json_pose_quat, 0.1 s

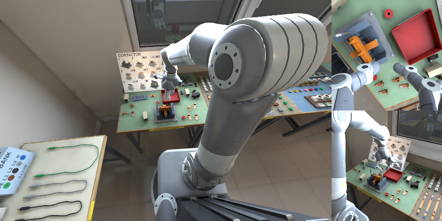R 504 93 149, 4 -2 -100, 89 -45 5, 26, tips 0 -26 175, 30 112 166, 0 23 178, -30 112 167. Base. Head -3 56. Camera 11 153 703, 56 -3 -83, -6 -100 0
{"arm": {"position": [0.504, 0.093, 0.149], "rotation": [0.019, 0.852, 0.522, 0.014], "gripper": 0.026, "thumb": [0.000, -0.026, 0.175], "index": [0.030, 0.112, 0.166], "middle": [0.000, 0.023, 0.178], "ring": [-0.030, 0.112, 0.167]}, "base": [0.000, 0.000, 0.000], "head": [-0.060, 0.974]}

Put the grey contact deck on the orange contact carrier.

{"arm": {"position": [0.546, 0.060, 0.143], "rotation": [0.019, 0.938, 0.346, 0.006], "gripper": 0.037, "thumb": [0.000, -0.030, 0.175], "index": [0.030, 0.123, 0.159], "middle": [0.000, 0.028, 0.178], "ring": [-0.030, 0.124, 0.158]}}
